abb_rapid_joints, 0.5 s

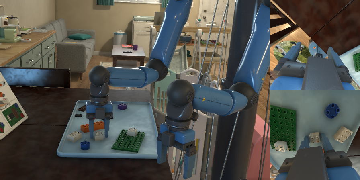R joints -7 19 82 0 -101 -54, 548 -155 25, 0 0 -100, 88 -48 0, 44. L joints 0 17 91 0 -109 0, 536 217 61, 0 0 -100, 0 -100 0, 94. Torso joints 804. Base. Camera 1182 784 547, -62 -73 -29, -77 64 4
T_ROB_R: MoveAbsJ [-7.4,19.2,82.1,0.0,-101.5,-54.0], vmax, fine, tool0;
T_ROB_R: g_MoveTo 44.5;
T_ROB_L: MoveAbsJ [0.3,17.3,91.3,0.0,-108.7,-0.2], vmax, fine, tool0;
T_ROB_L: g_MoveTo 94.0;
Set_torso [804.0];
Set_base [0.0,0.0,0.0];

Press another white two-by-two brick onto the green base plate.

T_ROB_R: MoveAbsJ [-7.5,19.2,83.3,0.0,-102.6,-53.8], vmax, fine, tool0;
T_ROB_R: g_MoveTo 18.4;
Set_base [-0.1,-0.1,0.0];
